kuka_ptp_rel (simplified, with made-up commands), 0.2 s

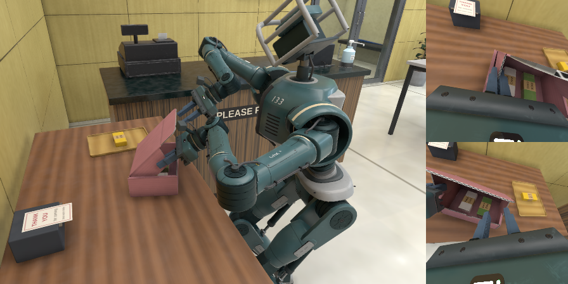R joints 118 32 -100 138 -122 90 75, 418 -79 197, 81 2 -59, 34 -84 43, 30. L joints 84 37 -90 129 -153 92 95, 492 101 118, 84 1 -54, 5 -100 6, 2. Torso joints 282. Base. Camera 417 917 615, -10 -88 -46, -99 10 2

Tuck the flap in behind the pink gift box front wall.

R: PTP_REL {A1 2.38, A2 -1.34, A3 1.26, A4 -1.10, A5 4.49, A6 -0.66, A7 -8.49}
L: GRIP(4.0)
